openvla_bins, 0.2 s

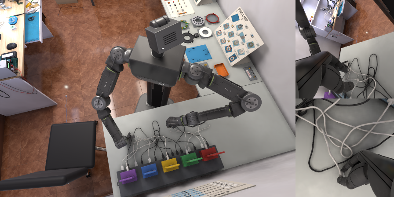R -138 279 1294, 3 -49 87, 18 86 48, 2, tips 13 28 105, 15 48 106, 6 37 57, -8 34 51, -17 33 46. L 150 180 1108, -14 65 75, 90 40 -17, 16, tips 12 -20 105, 13 -59 105, 5 -37 62, -8 -34 55, -18 -32 50. Base. Camera 2103, -1 -38 -93

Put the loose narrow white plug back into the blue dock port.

128 128 128 128 128 128 0 128 128 128 128 128 128 128 128 126 128 128 127 128 128 127 128 128 128 128 128 128 50 128 128 128 128 128 128 128 128 128 128 128 128 128 128 128 128 128 128
